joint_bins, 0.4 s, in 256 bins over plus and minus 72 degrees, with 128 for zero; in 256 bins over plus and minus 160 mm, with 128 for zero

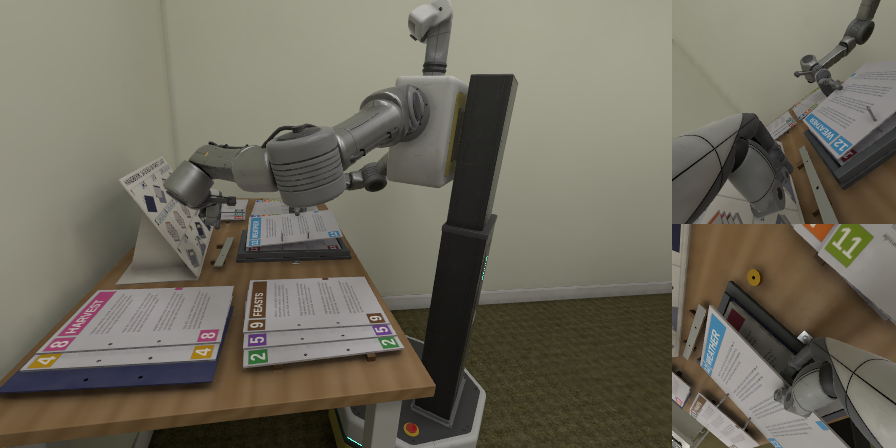R joints 39 21 -46 76 -89 84 -93, 450 96 833, -68 73 -8, 13 2 -99, 0, tips 18 48 132, 23 63 135, 8 60 134, -11 46 60. L joints -14 77 2 115 119 -39 -55, 479 430 872, 23 -29 -93, -58 72 -37, 0, tips 22 -47 87, 19 -51 134, 6 -47 80, -11 -43 72. Torso joints 707. Base. Camera -233 1020 1180, 47 -83 -31, -86 -51 6

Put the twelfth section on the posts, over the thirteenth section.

135 128 121 129 119 130 143 0 130 100 145 128 143 134 129 140 135 128 128 128 128 128 128 128 128 128 128 0 128 128 128 128 128 128 128 128 128 128 128 128 128 128 128 128
